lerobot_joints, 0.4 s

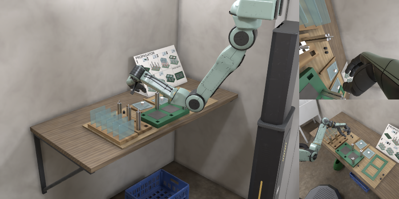R joints -9 23 91 -49 -86 -1, 680 -89 1058, -16 -68 -72, 97 -25 2, 28, tips 19 33 149, 31 80 150, 8 80 150, -14 49 79. Torso joints 770. Base. Camera -383 1640 1913, 46 -79 -41, -86 -50 0
{"j1.pos": -9.2, "j2.pos": 23.4, "j3.pos": 91.3, "j4.pos": -49.3, "j5.pos": -86.0, "j6.pos": -1.2, "grip.pos": 24, "thumb_x.pos": 19.1, "thumb_y.pos": 32.6, "thumb_z.pos": 148.5, "index_x.pos": 31.3, "index_y.pos": 80.0, "index_z.pos": 150.4, "middle_x.pos": 8.4, "middle_y.pos": 79.8, "middle_z.pos": 150.1, "ring_x.pos": -13.5, "ring_y.pos": 48.6, "ring_z.pos": 79.3, "t1.pos": 769.9, "forward.pos": 0.0, "left.pos": 0.0, "turn_left.pos": 0.0}

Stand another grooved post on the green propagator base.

{"j1.pos": -16.8, "j2.pos": 33.0, "j3.pos": 75.3, "j4.pos": -52.5, "j5.pos": -88.0, "j6.pos": 7.9, "grip.pos": 24, "thumb_x.pos": 19.1, "thumb_y.pos": 32.2, "thumb_z.pos": 148.5, "index_x.pos": 31.4, "index_y.pos": 80.7, "index_z.pos": 150.4, "middle_x.pos": 8.3, "middle_y.pos": 79.8, "middle_z.pos": 150.0, "ring_x.pos": -13.5, "ring_y.pos": 48.6, "ring_z.pos": 79.1, "t1.pos": 769.9, "forward.pos": 0.0, "left.pos": 0.0, "turn_left.pos": 0.0}
